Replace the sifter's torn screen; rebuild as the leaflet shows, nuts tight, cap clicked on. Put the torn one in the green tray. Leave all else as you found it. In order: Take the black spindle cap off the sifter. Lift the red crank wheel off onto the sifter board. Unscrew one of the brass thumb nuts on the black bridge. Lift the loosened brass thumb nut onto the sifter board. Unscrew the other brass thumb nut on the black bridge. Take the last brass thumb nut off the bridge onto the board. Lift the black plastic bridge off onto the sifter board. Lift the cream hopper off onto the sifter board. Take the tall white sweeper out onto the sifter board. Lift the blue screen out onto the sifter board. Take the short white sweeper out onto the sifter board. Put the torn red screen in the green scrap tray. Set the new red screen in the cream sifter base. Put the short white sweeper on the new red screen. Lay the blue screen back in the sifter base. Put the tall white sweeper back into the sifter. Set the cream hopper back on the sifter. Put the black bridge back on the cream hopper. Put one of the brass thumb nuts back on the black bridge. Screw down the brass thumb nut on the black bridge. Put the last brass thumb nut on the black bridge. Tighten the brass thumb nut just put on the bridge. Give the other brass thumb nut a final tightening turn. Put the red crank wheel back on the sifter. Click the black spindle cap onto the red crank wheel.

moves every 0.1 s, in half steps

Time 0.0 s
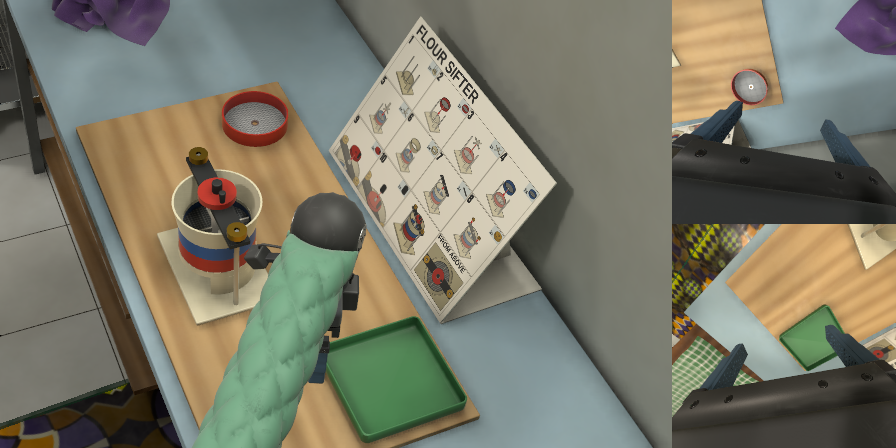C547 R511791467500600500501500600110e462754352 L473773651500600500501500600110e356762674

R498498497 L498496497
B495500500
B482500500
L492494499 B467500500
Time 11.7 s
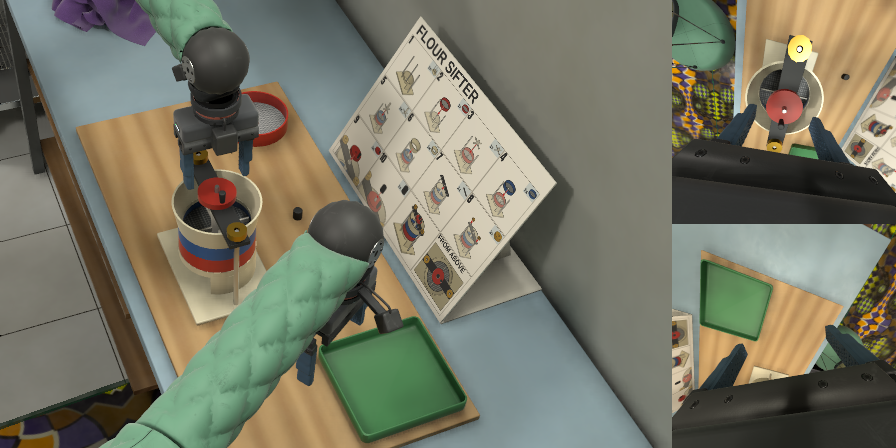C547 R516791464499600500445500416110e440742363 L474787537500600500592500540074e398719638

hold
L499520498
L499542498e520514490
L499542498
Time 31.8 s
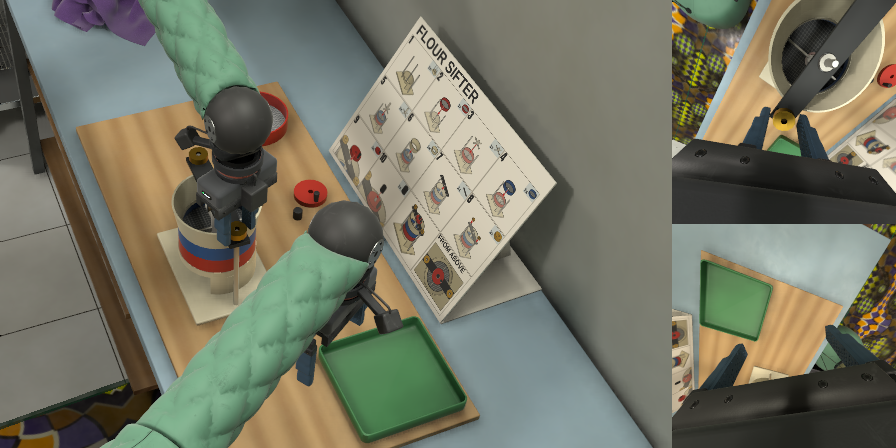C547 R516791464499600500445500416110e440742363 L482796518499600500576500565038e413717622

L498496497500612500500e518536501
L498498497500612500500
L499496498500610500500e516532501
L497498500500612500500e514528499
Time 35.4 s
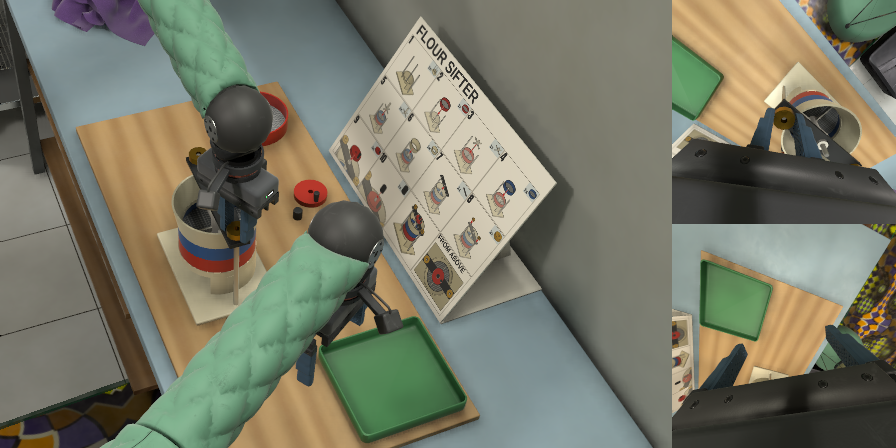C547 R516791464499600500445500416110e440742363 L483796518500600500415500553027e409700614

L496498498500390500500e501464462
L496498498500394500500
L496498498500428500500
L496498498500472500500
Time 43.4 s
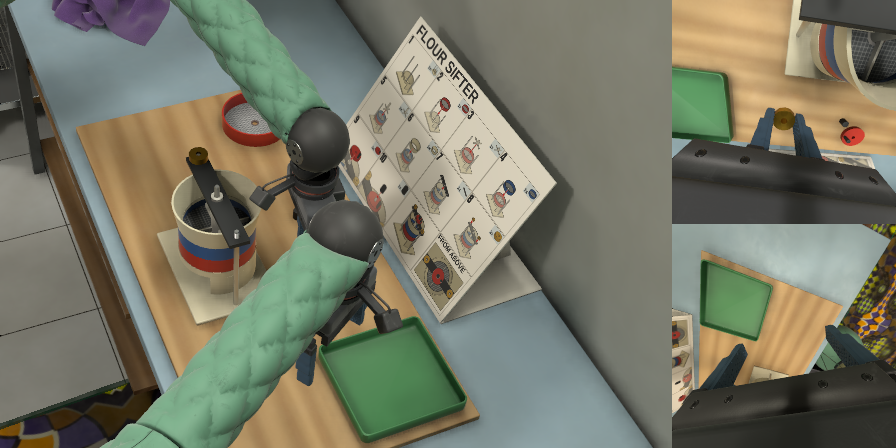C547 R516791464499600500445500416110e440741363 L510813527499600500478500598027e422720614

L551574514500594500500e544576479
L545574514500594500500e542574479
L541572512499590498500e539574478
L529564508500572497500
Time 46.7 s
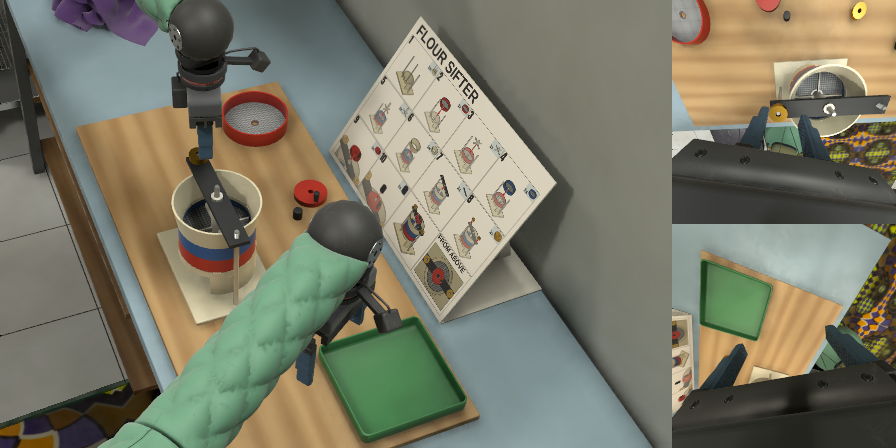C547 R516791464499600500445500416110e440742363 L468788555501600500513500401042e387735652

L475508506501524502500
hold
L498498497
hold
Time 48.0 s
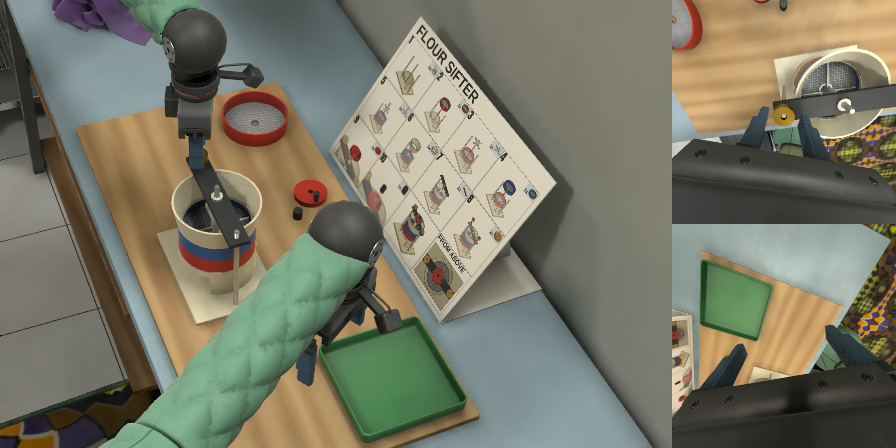C547 R516791464499600500445500416110e440742363 L465795557500600500503500400042e385739654

L499510498
hold
hold
L496496498500500500460
L496496498500500500460
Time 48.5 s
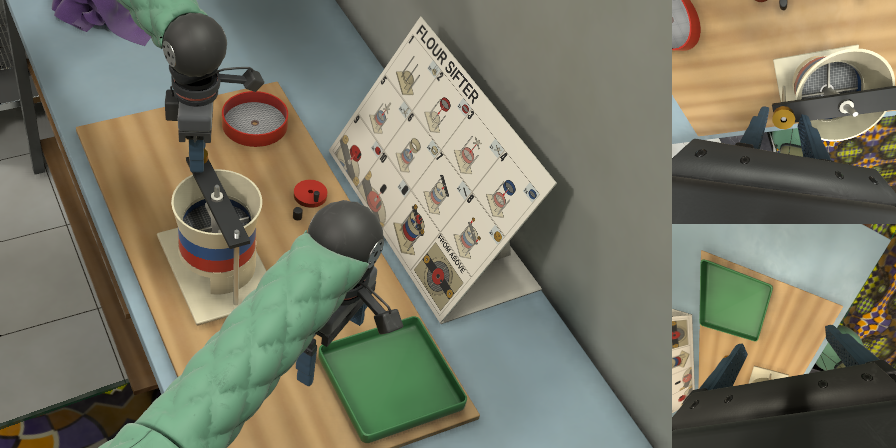C547 R516791464499600500445500416110e440742363 L465796557500600500503500400042e385740654

L499496498500500500460
L499496498500500500469
hold
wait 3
L498496497500454500500e510494493
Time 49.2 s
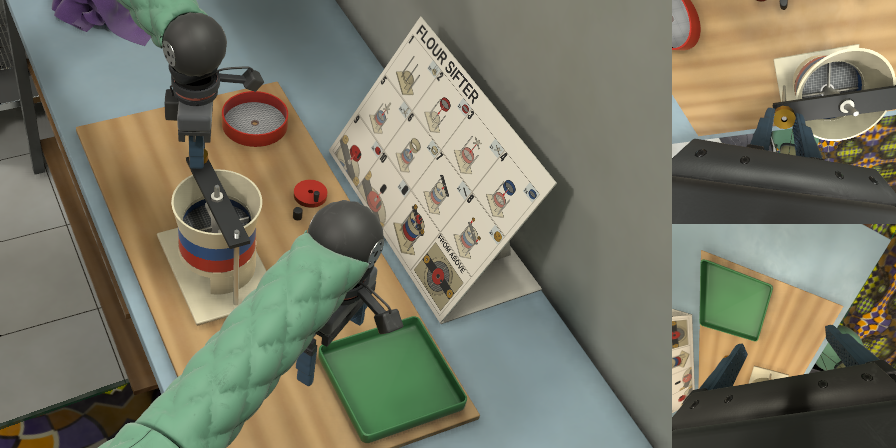C547 R516791464499600500445500416110e440742363 L465796557500600500503500400027e385740654

L499496496500408500500
L499496496500388500500e510490493
L499496496500388500500
L498496497500388500500e510488490
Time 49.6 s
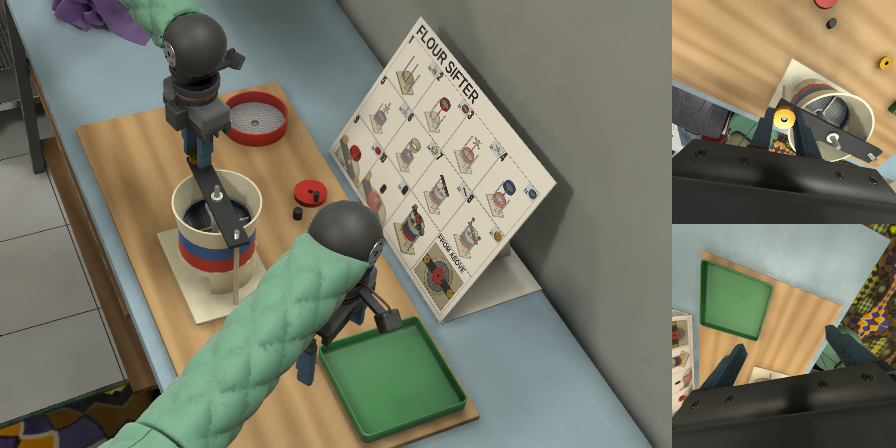C547 R516791464499600500445500416110e440742363 L465796557500600500563500422027e385738654

L499496498500388500500
L499496498500390500500e510488490
L499496498500388500500
L499496498500388500500e512488489
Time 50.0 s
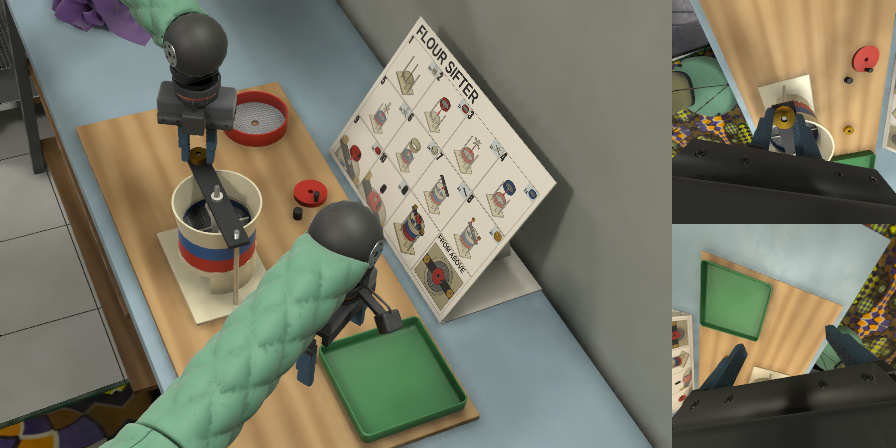C547 R516791464499600500445500416110e440742363 L465796556500600500600500494027e384735654

L499496498500388500500
L499496498500388500500e510488490
L499496498500388500500
L498496497500390500500e510488490
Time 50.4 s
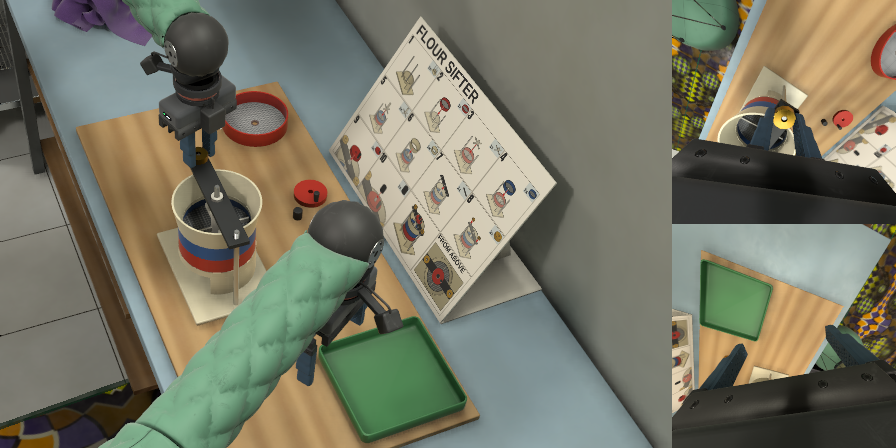C547 R516791464499600500445500416110e440742363 L466796557500600500564500576027e384733653

L498496497501388502500
L498496497500388500500e509482488
L498496497500390500500
L496496498500390500500e508488491
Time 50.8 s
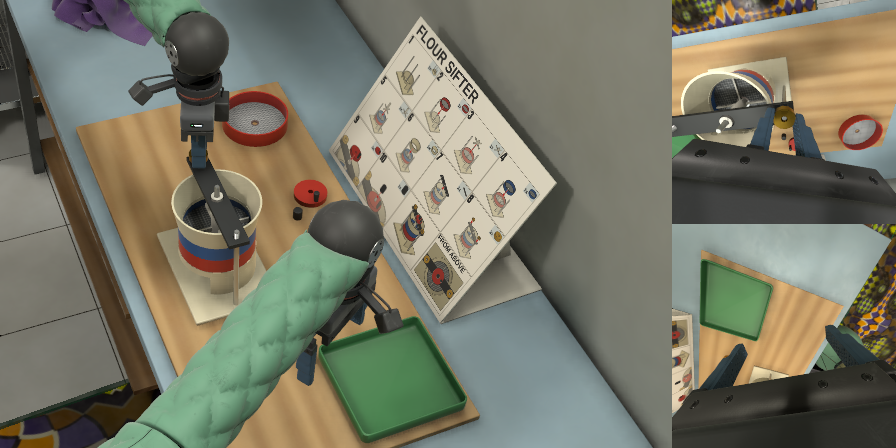C547 R516791464499600500445500416110e440742363 L466796557500600500485500599027e384729652

L498496497500390500500
L498496497500390500500e509484488
L498496497500390500500
L498496497500388500500e507484490
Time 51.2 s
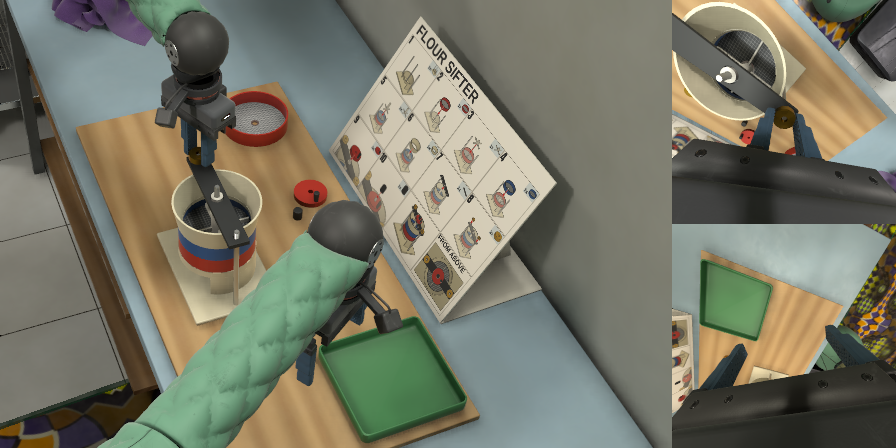C547 R516791464499600500445500416110e440742363 L466796557500600500418500557027e383726651

L498496497500388500500
L498496497500390500500e509484488
L498496497500396500500
L499496496500436500500
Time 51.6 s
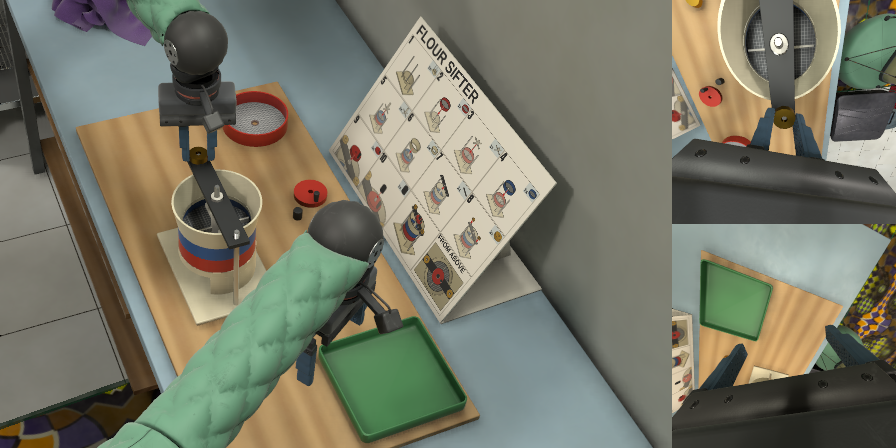C547 R516791464499600500445500416110e440742363 L465796557500600500402500479027e382723651

L499496496500476500500
hold
hold
L498496497500500500500
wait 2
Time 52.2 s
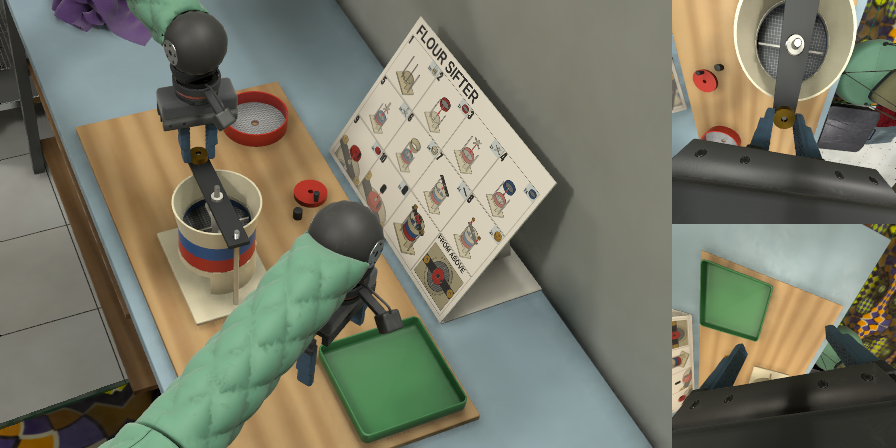C547 R516791464499600500445500416110e440742363 L465796557500600500405500468027e382723651

hold
L496496498500500500500
hold
hold
hold
L496496498500500500500
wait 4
L497496500500502500511
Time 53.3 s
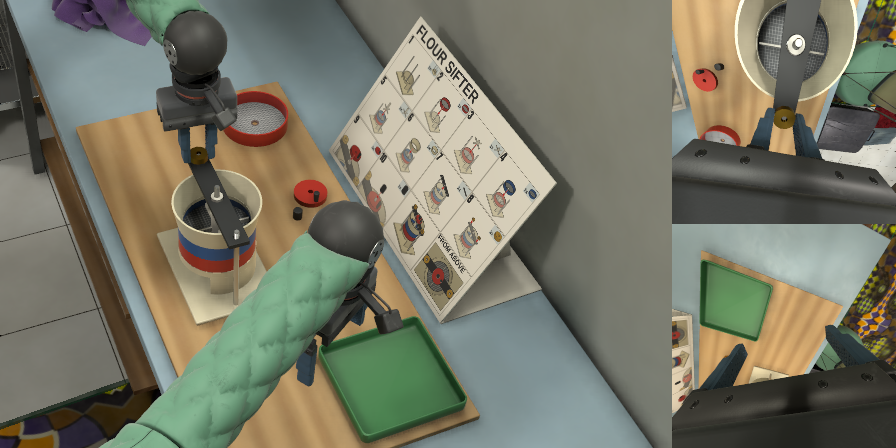C547 R516791464499600500445500416110e440742363 L465796557500600500406500467027e381723651

hold
hold
hold
L498498497500520500500
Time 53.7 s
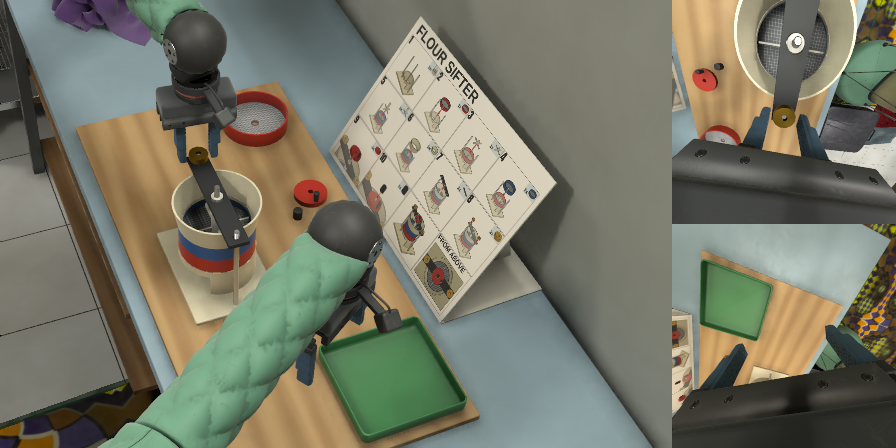C547 R516791464499600500445500416110e440742363 L465796557500600500405500469038e381723651

L499496496500554500500
L499496496500578500500e516512495
L499498496500594500500
L498496497500604500500e516514495
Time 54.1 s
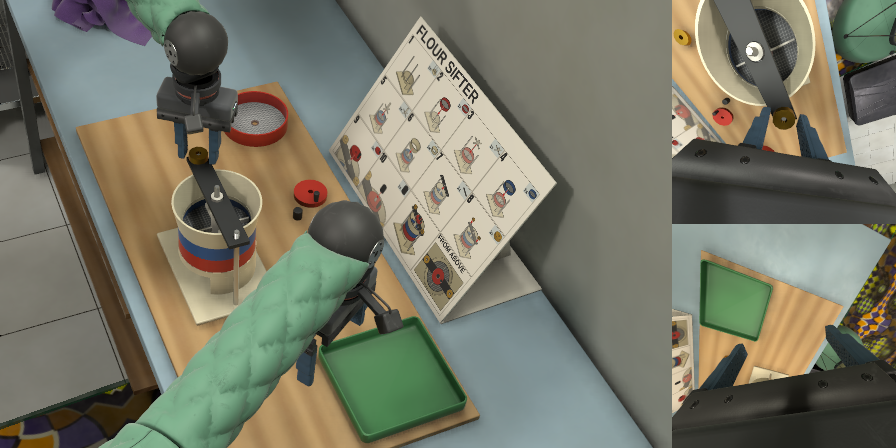C547 R516791464499600500445500416110e440742363 L466796557500600500404500530038e382726651

L496496498500610500500
L496496498500610500500e516518498
L498498497500610500500e516512495
L498496497500612500500
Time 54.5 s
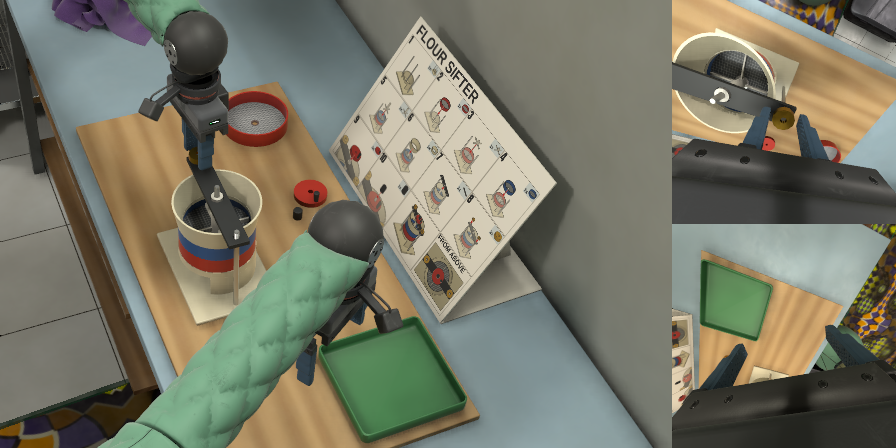C547 R516791464499600500445500416110e440742363 L465796557500600500458500591038e383728652

L498496497500612500500e515516496
L499498498500612500500
L499498498500614500500e513512498
L497498500500612500500
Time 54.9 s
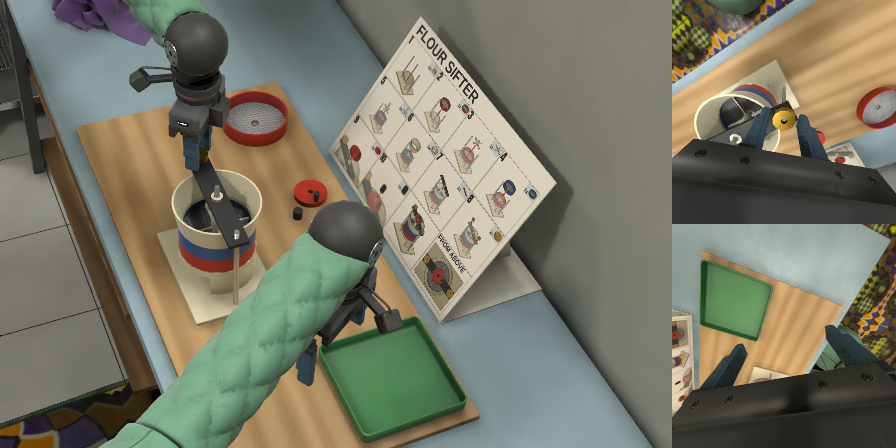C547 R516791464499600500445500416110e440742363 L465796557499600500539500592038e384732653

L496494498500610500500e513514498
L496496498500612500500
L499496498500614500500e515510494
L499498498500612500500
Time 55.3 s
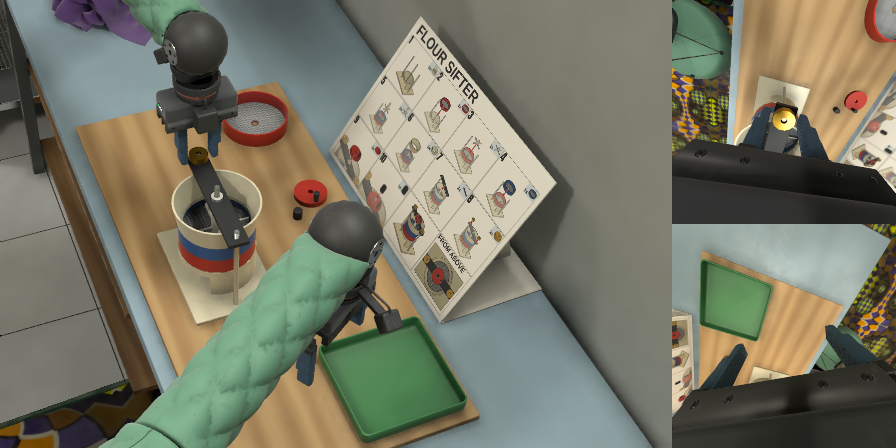C547 R516791464499600500445500416110e440742363 L465796557499600500595500532038e384734654

L498496497500614500500e514510495
L498498497500610500500
L498496497499610498500e512512496
L497498500499610498500
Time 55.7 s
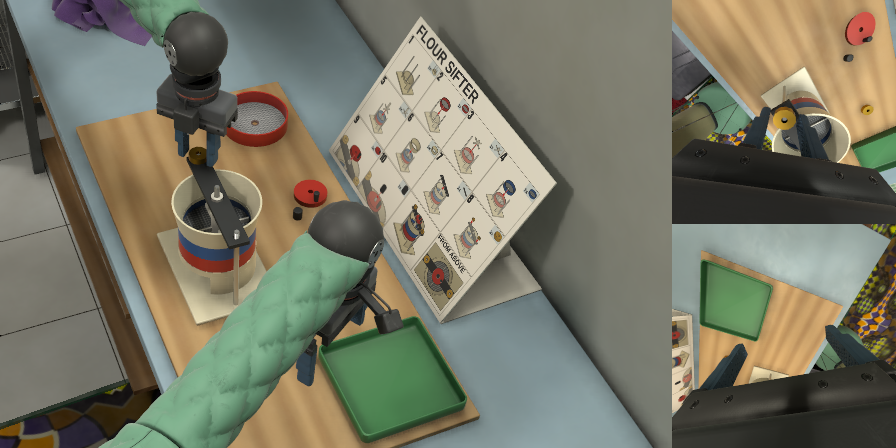C547 R516791464499600500445500416110e440742363 L465796557500600500592500462038e385737654

L497496500502614499500e512512496
L499496498502612499500
L499496496500612500500e514510495
L498498497500612500500
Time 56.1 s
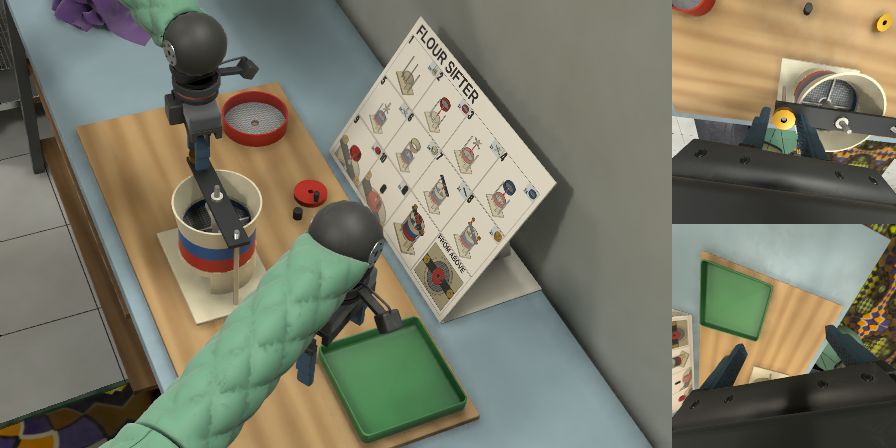C547 R516791464499600500445500416110e440742363 L465796557500600500522500403038e385739654

L497496500500612500500e510510497
L497496500500608500500
L498496497500574500500
L498498497500530500500
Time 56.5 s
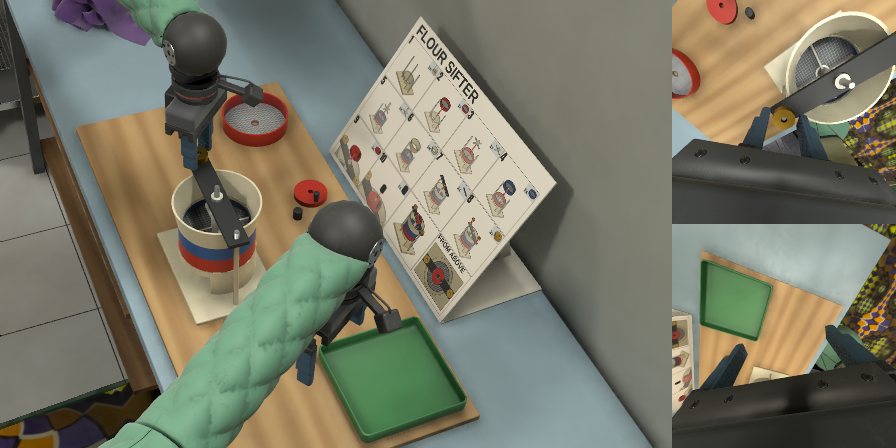C547 R516791464499600500445500416110e440742363 L465796557500600500460500408038e385742655

hold
L499496498500500500462
hold
hold
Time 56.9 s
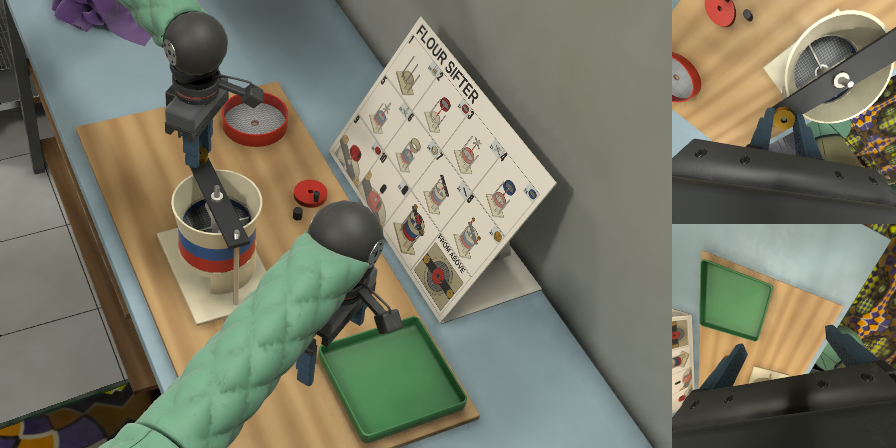C547 R516791464499600500445500416110e440742363 L466796557500600500459500409028e385742655

hold
L496498498500496500500
L496498498500462500500e508494494
L496496498500418500500
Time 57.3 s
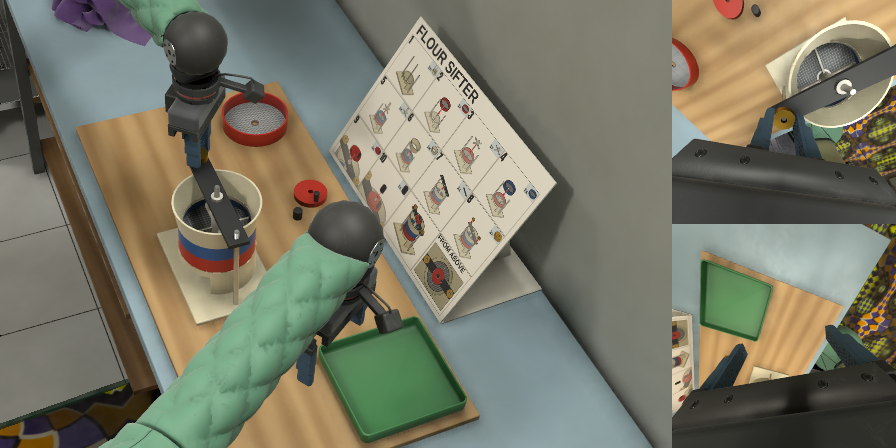C547 R516791464499600500445500416110e440742363 L466796557500600500470500405027e385741655

L496496498500394500500e508488491
L496496498500388500500
L496496498500386500500e508494494
L496496498500388500500
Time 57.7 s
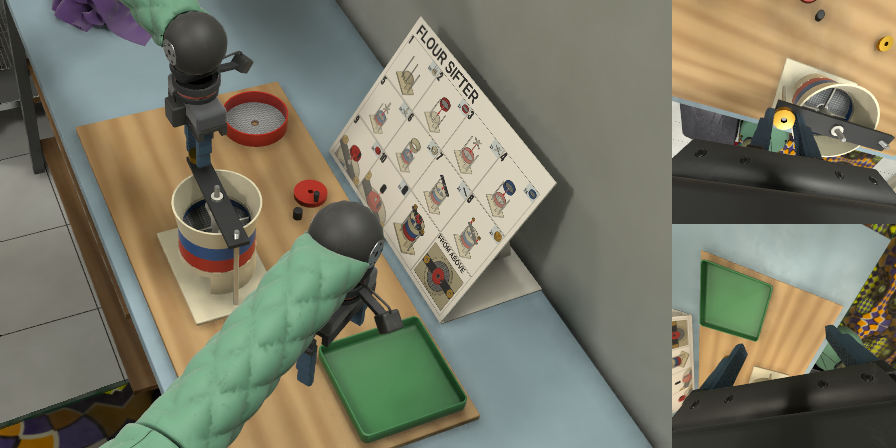C547 R516791464499600500445500416110e440742363 L466796557500600500558500418027e385739654

L496496498500388500500e510488490
L496496498500390500500
L496496498500388500500e510488490
L496496498500388500500
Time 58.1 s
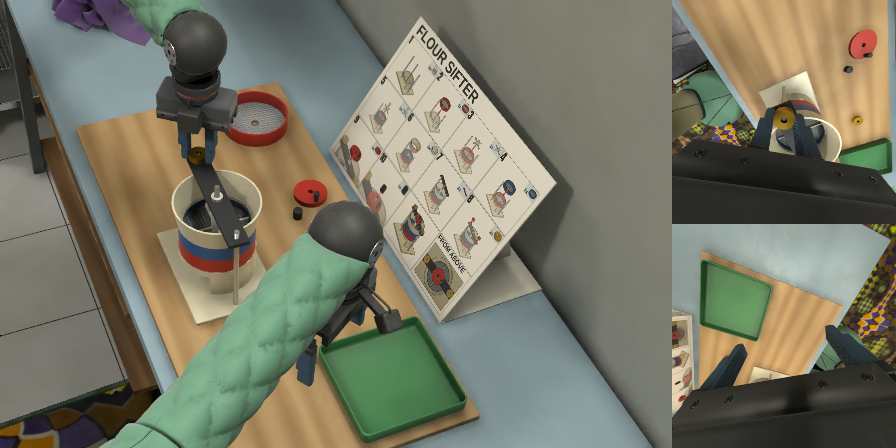C547 R516791464499600500445500416110e440742363 L466796557500600500599500487027e384736654

L496496498501388502500e512486489
L496496498501388502500
L496496498500388500500e510488490
L496496498500388500500
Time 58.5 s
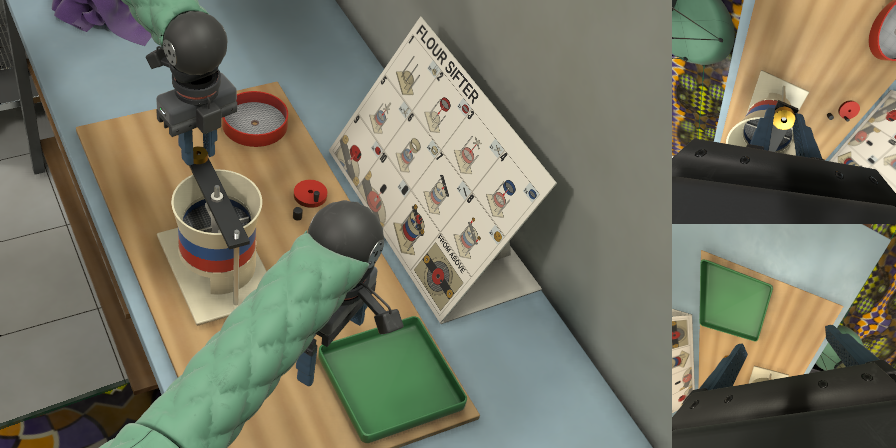C547 R516791464499600500445500416110e440742363 L466796557500600500575500566027e384734653

L496496498501388502500e512486489
L496496498500390500500
L496496498500390500500e508488491
L496496498498388501500
